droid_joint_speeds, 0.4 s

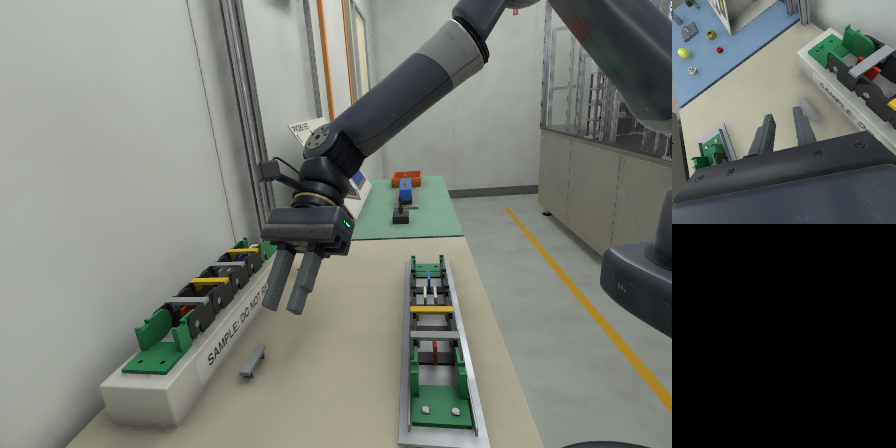R joints 12 52 71 59 53 81, 678 25 963, 42 61 -68, 79 -61 -6, 28. Torso joints 523. Base. Camera 641 441 1179, -8 -95 -30, -99 12 -11

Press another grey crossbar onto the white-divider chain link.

[-0.05, 0.34, -0.79, -0.59, 0.52, 0.15, 0.75, 0.000, 0.000, 0.000, 0.000]
